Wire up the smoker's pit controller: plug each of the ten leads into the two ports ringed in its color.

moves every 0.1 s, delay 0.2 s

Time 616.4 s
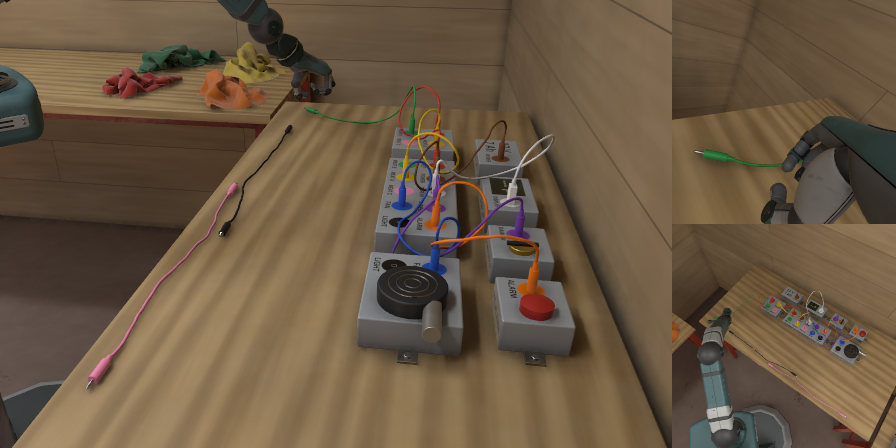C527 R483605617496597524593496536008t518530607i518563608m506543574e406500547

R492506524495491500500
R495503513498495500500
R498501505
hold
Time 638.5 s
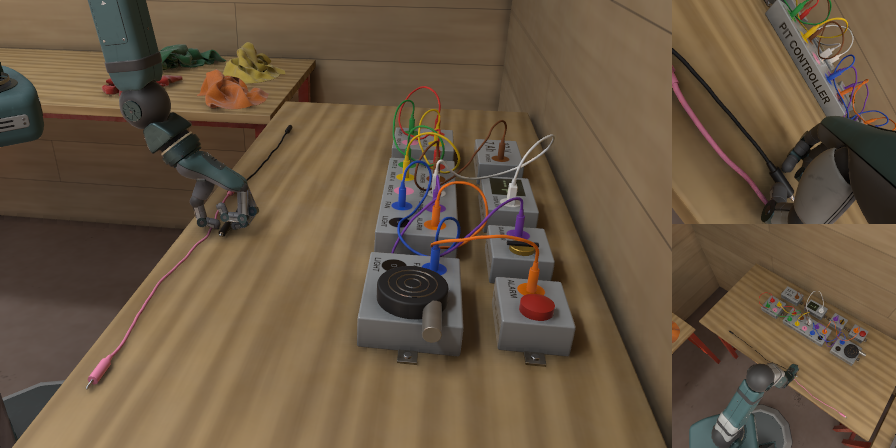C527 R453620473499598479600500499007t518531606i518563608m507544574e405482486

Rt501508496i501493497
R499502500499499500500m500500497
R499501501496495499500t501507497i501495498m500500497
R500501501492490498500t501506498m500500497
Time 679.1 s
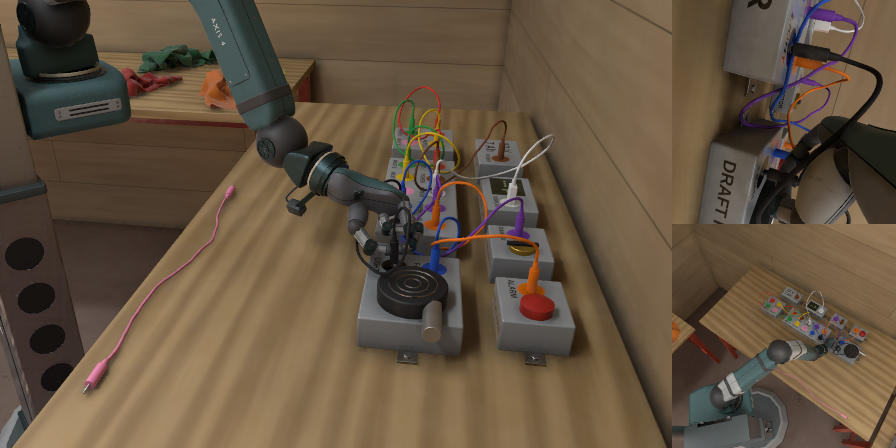C527 R519604426524552418597492524000t516537605i518558608m506545563e439501486

hold
R499506500
hold
hold
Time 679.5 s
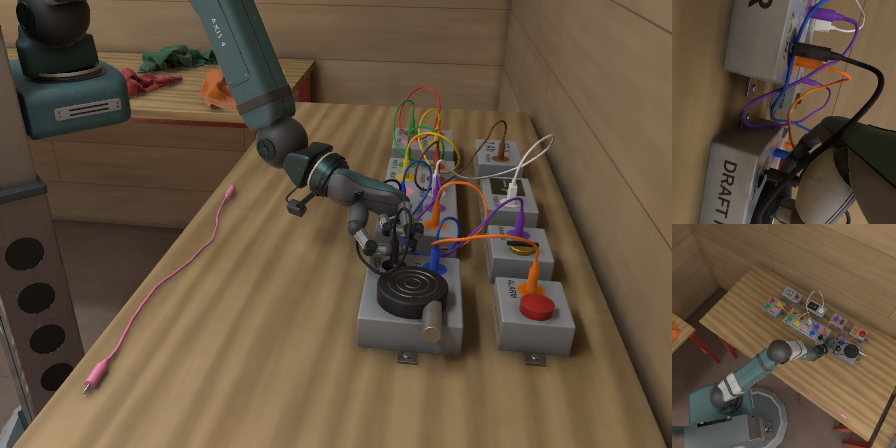C527 R519604426524552418597492524000t515537605i518558608m506545563e439501486

R499503500
R500501500
R500501500t503508496i502491495m500499502
Rt502499499i500500498m500500506
Rt502493501i499506500m500497509
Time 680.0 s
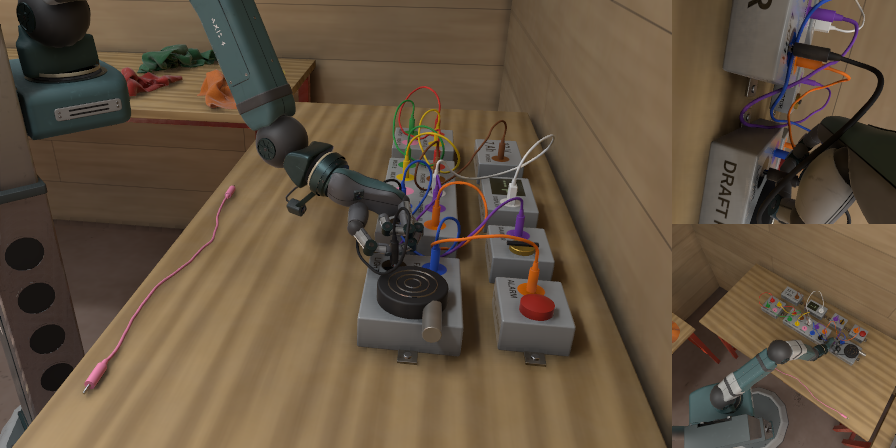C527 R519604426524553419597492524000t516537605i518558608m506545563e439501486

Rt502492501i499508500m500499508
Rt501492502i499507501m500499504
R500499500500500500500t500497500i500503500m500500502
Rm500501502
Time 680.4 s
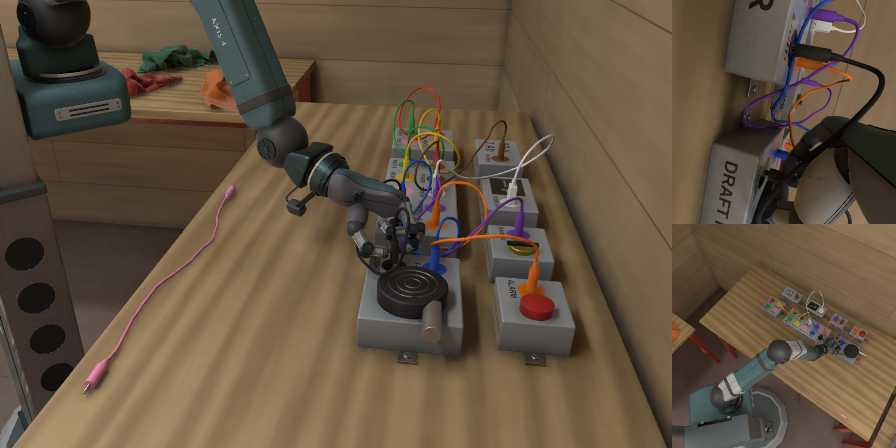C527 R519604426524553419597493524006t518532606i518563607m506543572e439501486

Ri500499500
R500499500
R500497500
hold
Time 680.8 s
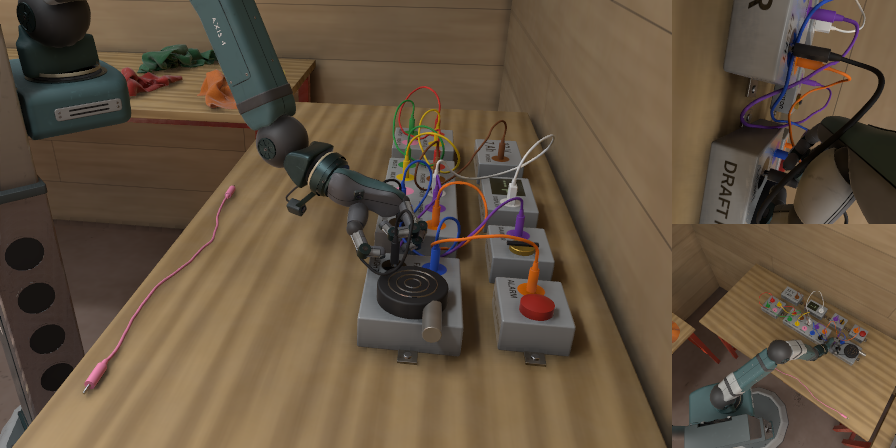C527 R519604426524553419597493524011t518529606i518566608m506543574e439501486

hold
hold
R501496500499499501500
R501493500497498502500
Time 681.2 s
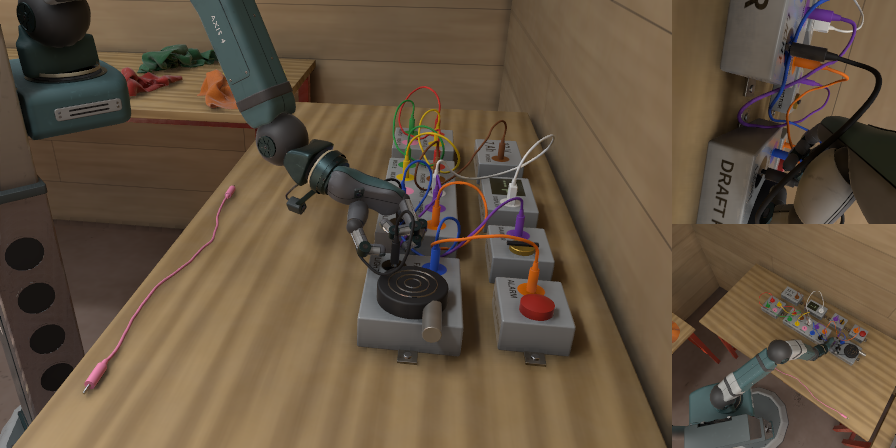C527 R519603426524553419597493524011t518529606i518565608m506544574e439500486

R502489500495498503500
R503488500495497503500
R503489500496498502500
R502493500497498502500
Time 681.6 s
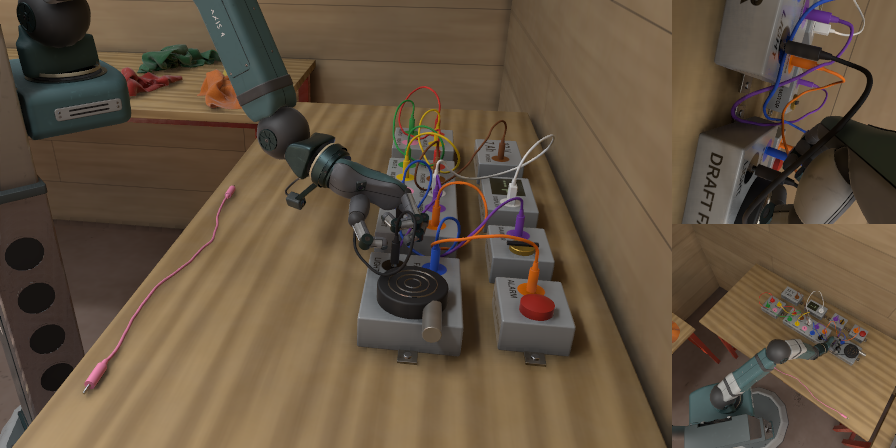C527 R520600426525550417596497527011t518529606i518565608m506544574e438499487

R501496500
hold
hold
Rt500505500i501495500
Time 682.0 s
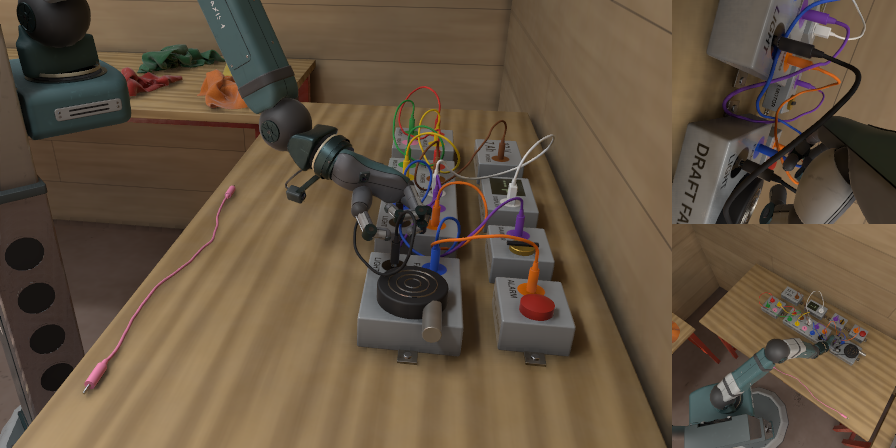C527 R521597426526547416596500529011t518529606i518565608m506544574e438497488

hold
Ri500495500
Ri500495500
Rt500501500i500495500
Rt500502500i501495500
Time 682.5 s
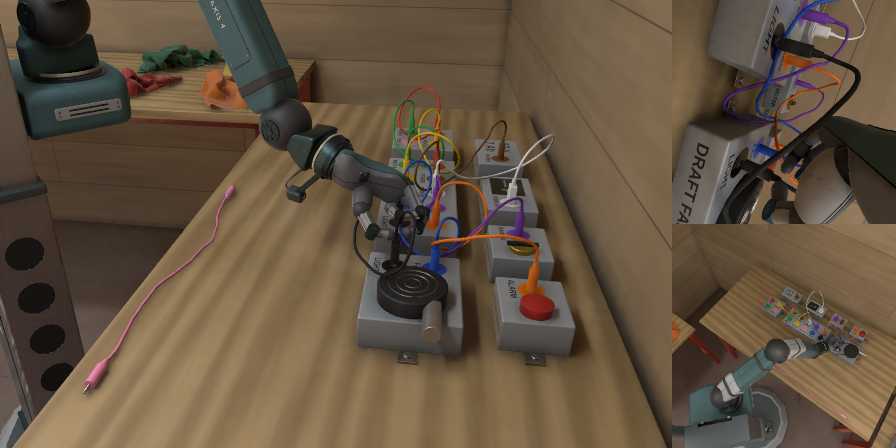C527 R521597426526547416596500529004t518533606i518560608m506544574e438497488

Rt500503500i501495500
Rt500503500i501495500
Rt500503500i500495499
Rt500501500i500500499
